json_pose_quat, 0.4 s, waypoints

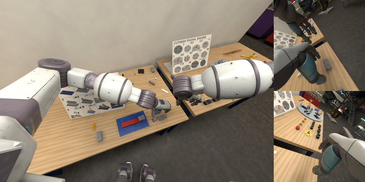R 500 -278 156, 0 -1 -100, 24 -97 1, 75, tips 22 10 153, 30 105 154, 6 106 154. L 434 -118 97, 0 1 -100, -48 88 1, 75, tips 21 -10 153, 30 -105 155, 6 -106 154. Base. Camera 150 8 734, 58 7 -81, 12 -99 0
{"right": {"position": [0.500, -0.278, 0.156], "rotation": [0.006, 0.993, 0.122, -0.003], "gripper": 0.075, "thumb": [0.022, 0.010, 0.153], "index": [0.030, 0.105, 0.154], "middle": [0.006, 0.106, 0.154]}, "left": {"position": [0.434, -0.118, 0.097], "rotation": [0.001, 0.249, -0.968, -0.004], "gripper": 0.075, "thumb": [0.021, -0.010, 0.153], "index": [0.030, -0.105, 0.155], "middle": [0.006, -0.106, 0.154]}, "base": [0.000, 0.000, 0.000]}

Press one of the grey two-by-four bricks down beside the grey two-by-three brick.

{"right": {"position": [0.521, -0.342, 0.160], "rotation": [0.005, 0.969, 0.247, 0.002], "thumb": [0.022, 0.011, 0.153], "middle": [0.006, 0.105, 0.154]}, "left": {"position": [0.433, -0.156, 0.055], "rotation": [-0.001, 0.249, -0.968, -0.001], "thumb": [0.021, -0.011, 0.153], "index": [0.030, -0.106, 0.155]}}
